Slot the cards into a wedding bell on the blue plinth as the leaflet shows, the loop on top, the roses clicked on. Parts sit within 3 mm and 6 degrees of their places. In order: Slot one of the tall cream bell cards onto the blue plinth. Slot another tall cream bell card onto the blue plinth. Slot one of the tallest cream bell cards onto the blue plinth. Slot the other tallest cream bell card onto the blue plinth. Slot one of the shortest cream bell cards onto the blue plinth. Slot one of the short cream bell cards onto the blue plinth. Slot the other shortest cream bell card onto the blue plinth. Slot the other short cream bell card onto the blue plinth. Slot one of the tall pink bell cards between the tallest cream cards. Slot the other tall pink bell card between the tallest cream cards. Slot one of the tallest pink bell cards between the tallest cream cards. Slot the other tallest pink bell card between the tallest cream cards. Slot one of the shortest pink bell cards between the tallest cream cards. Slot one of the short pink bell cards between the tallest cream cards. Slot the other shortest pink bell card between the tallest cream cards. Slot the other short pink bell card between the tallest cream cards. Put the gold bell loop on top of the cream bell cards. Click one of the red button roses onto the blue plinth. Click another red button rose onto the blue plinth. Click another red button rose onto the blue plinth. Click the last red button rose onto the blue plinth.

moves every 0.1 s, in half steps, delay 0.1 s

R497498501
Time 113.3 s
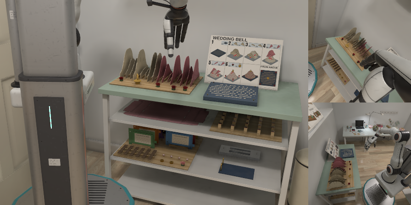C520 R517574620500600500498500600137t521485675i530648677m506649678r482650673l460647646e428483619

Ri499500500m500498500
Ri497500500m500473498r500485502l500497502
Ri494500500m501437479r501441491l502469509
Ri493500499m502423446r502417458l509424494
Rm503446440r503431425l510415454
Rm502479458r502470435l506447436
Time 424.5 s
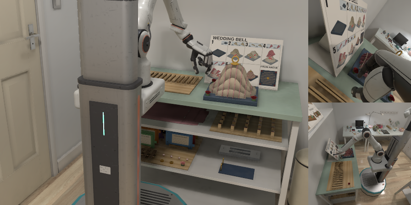C520 R567629733505600501598495480017t522538676i522594678m509560600r486557591l470555580e500498663

R378502510499478502500m499501503
R377500512499474502500l500501502
R377502512499470504500m500501502
R377502512499468504500m500501502
R380502511500464504500
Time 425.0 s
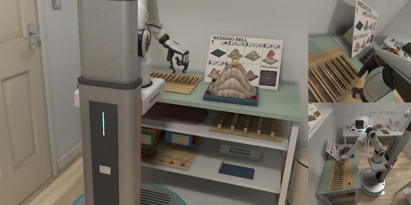C520 R533629737506600501600494502020t521537676i522596678m509560603r486557593l470555584e486493660

R382502512500460504500m500501501
R393500510499460504500m500501501
R400500508499458502500
R406500508501458503500
R411502508500458504500
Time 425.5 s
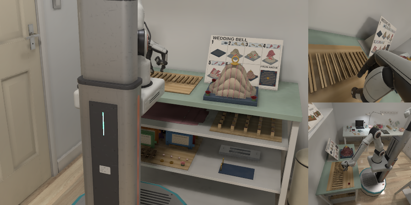C520 R500630740505600502591494541020t521537676i522596678m509562605r486557593l470555584e474489653

R415500510500458504500
R420500507499458504500
R420500507499458504500
R422500508501458503500
R422500508501458503500
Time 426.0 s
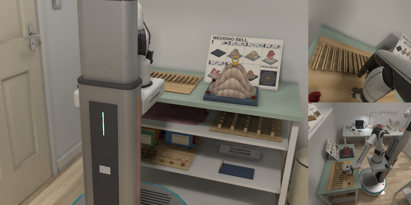C520 R479630742504600503571496570020t521537676i522596678m509562605r486557593l470555584e470487650

R422502506499460502500
R426502508499460502500
R432506508501464503500
R447512505500470504500
R460516504499478504500
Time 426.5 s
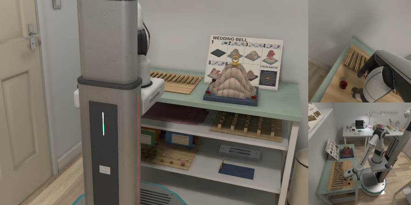C520 R459631744503600504541495591020t521537676i522596678m509562605r486557593l470555584e467487649

R480510503499488502500
hold
R501498498
hold
R503500499
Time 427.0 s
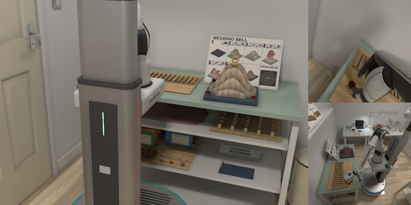C520 R453634745502600503531497595020t521537676i522596678m509562605r486557593l470555584e465488651

R502514501
R499528502502500501500
R499528502
R500522500
R501518498
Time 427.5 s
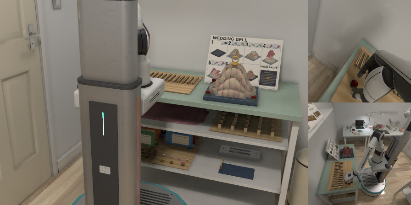C520 R453639745501600504531496595020t521537676i522596678m509562605r486557593l470555584e464490655

R501518498
R501510498
hold
hold
hold
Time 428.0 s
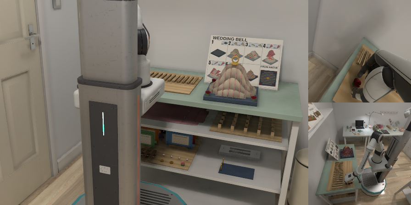C520 R452642746501600504531496595020t521537676i522596678m509562605r486557593l470555584e463492658

hold
hold
R503498499
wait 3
Rt500505500i500495500
hold
Ri500495500
Rt500504500i500495500
Ri500498500
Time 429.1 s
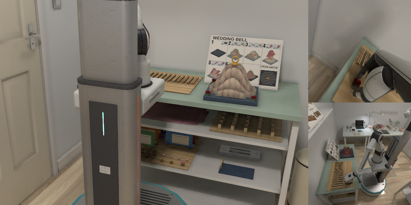C520 R453642746501600504531496595014t522542677i522591678m509562605r486557593l470555584e463492658

Rt500501499i500497499
Rt500504499i500495498m500500496r500500497l501501497
Rr500500496l501501496
R503480499t500506499i500495499m500500495r500500496
R503450499m500500495r500500496l500500497
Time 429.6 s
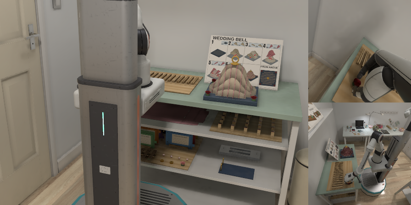C520 R453641746501600504532496595012t521542677i522589678m509562601r486557590l470556581e464492657

R503420497r500500496l500500497
R503400497m500500496r500501496l500501497
R517394494500504500500m500500496l500501498
R542396491498508499500
R572416485497512501500r499502498l500500499
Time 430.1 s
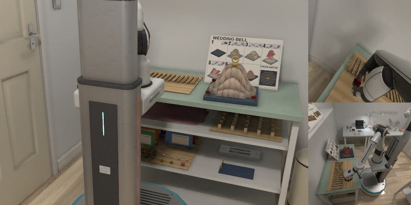C520 R457616745501600505535495594012t521542677i522589678m509562595r486558585l469557577e471482637

R599450483497516501500
R616478479498520499500
R623492477498522499500
R623496477500522500500
R620500478501522498500
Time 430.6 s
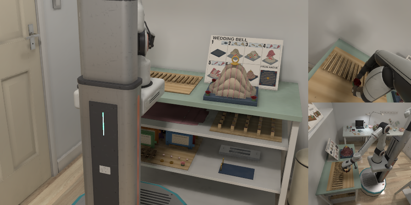C520 R487609740500600504551497586012t521542677i522589678m509562594r486560584l469557576e477480627

R623500477499522497500
R620498478499522497500
R623498477501524496500
R623498477501526496500
R620498478499528497500
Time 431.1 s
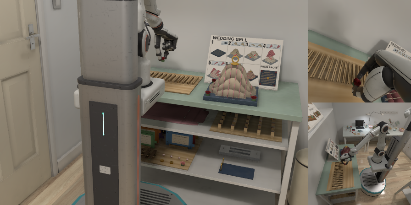C520 R520609734501600504568497574012t521542677i522589678m509562594r486560584l469557576e482480627

R620498478499530497500
R623498477499530497500
R623498477500532496500
R620498478500534496500
R622498479501536496500
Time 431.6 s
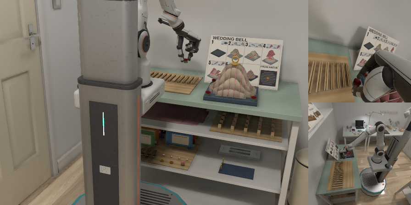C520 R553609729501600503586497551012t521542677i522589678m509562594r486560584l469557576e489482634

R620498478501536496500
R618498478499538497500
R618498478499540497500
R616498479500540496500
R609498480500540496500
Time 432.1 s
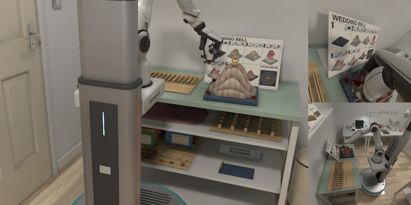C520 R584609724502600503598498519012t521542677i522589678m509562594r486560584l469557576e501487643

R606498481500540496500
R604500481500538496500
R602500480499538497500
R602498482499538497500
R602498482498538495500
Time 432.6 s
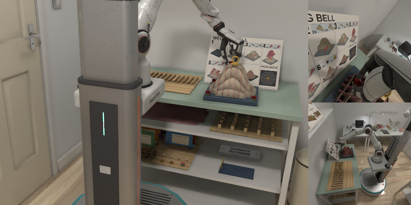C520 R613609719502600502598498483012t521542677i522589678m509562594r486560584l469557576e515497652

R602502482498540495500
R602508482499538497500
R595522483499536497500
R579544484500530496500
R558560488500522496500
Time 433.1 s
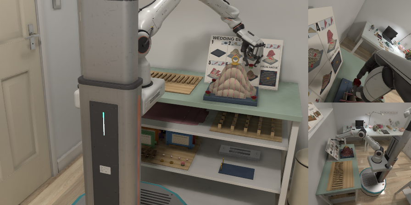C520 R639614715503600500587497451012t521542677i522589678m509562594r486560584l469557576e532517661

R533566493499514497500
R514564497
R505558498501502496500
R501546498
R498534499
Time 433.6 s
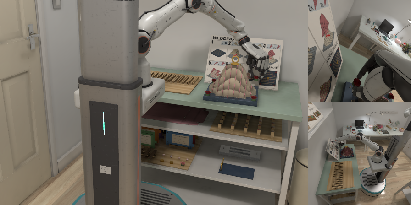C520 R644631714504600500583497445012t521542677i522589678m509562594r486560584l469557576e538529665

R498520499
R496510499
R498504499
hold
hold
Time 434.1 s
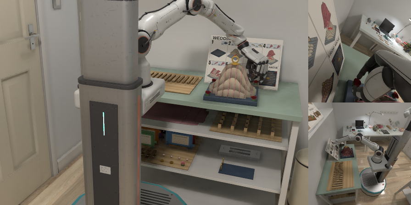C520 R644634714504600500584496445012t521542677i522589678m509562594r486560584l469557576e539531665

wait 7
R494496498
hold
hold
R498498499
hold
hold
R497502501
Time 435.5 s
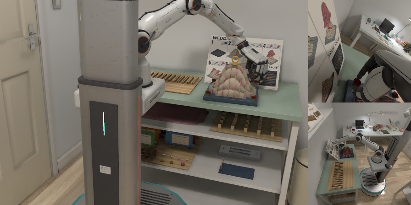C520 R644634714504600500584496445012t521542677i522589678m509562594r486560584l469557576e539530665

R497506501
R497508501
R498506499
R498506499
R499506497
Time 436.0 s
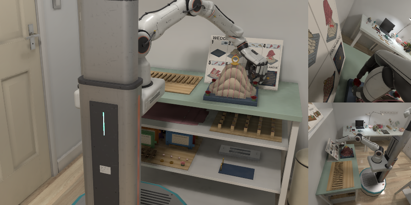C520 R644636714504600500584496445012t521542677i522589678m509562594r486560584l469557576e539531666

hold
hold
hold
R496502499t501510498i502491498
R496506499t501517495i502485495m500501499
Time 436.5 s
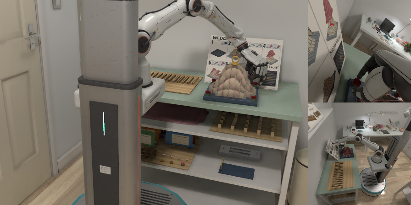C520 R644637714505600500584496445012t521542677i522589678m509562594r486560584l469557576e539532666

R498510499t502521494i503481494m500501497r500501498l501501498
R498508499i503480494m500501497r500501497
Rm500501497r500501497l500501497
Rm500500498l500501498
Rm500500498r500501498
hold
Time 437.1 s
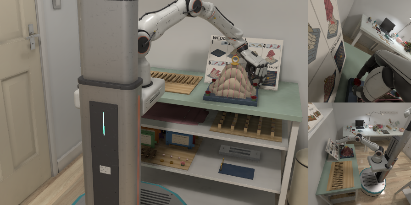C520 R644638714505600500584496445011t521544676i522588678m510564590r486561580l469559573e539533666

Rt501510497i502487497
R498500499t501505499i501495499r500499500
R498494499t500501500i500499500m500500501
R498490499t500501500i500499500
R498486499
hold
R496494499i500500499m500500502r500500502l500499502
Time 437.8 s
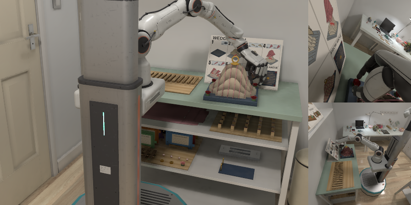C520 R644637714505600500584496445012t521543676i522589679m510564590r486560580l469559572e539532666

Rm500500503r500497504l501498505
Rm499498510r500498508l500498504
R499494497t500497500i499504500m499500507r500499505l501498508
R499478497t500491500i499509500m499500503r500499503
R496458499t500486500i499513500m500500503r500500503l501499506
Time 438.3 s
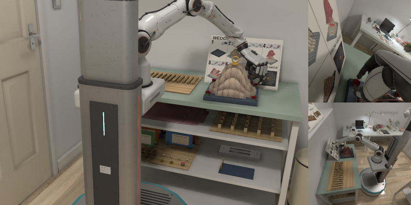C520 R643636714504600500584496445014t521542676i522592678m509562598r486558587l469556580e539531665

R487436499t501485500i500514500m500500503
R477422499t500490500m500500503r500500503
R467412498m500500503r500500503
R462408498t500499500m500499504r500500503
R464414499
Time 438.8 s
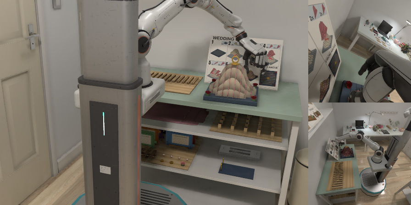C520 R639620714505600500584496445038t521526676i522607678m509562602r486557591l470556584e534520663

R468426500m500500502
R473440498
R479452498
R486472499
hold
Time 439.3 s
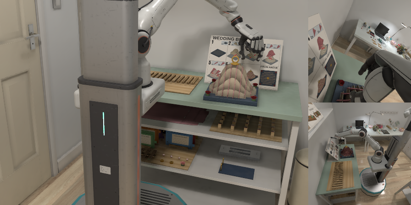C520 R631600714505600500584496445038t521526676i522607678m509562605r486557593l470556584e526509658

hold
hold
hold
hold
hold
